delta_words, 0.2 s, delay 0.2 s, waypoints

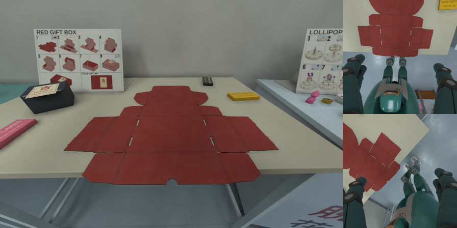R 304 -60 166, -21 98 1, 66 15 -73, 126, tips 0 -75 146, 12 74 147, -12 74 147. L 33 -165 243, 0 100 0, 100 0 0, 126, tips 0 75 145, 12 -74 147, -12 -74 147. Base. Head 0 35. Camera 244, 0 57 82, 100 0 0

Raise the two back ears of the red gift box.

R left 33 up 5 away 9 tipaway 5 ccw 26 tipright 2 L up 1 near 1 tipaway 0 B500500500
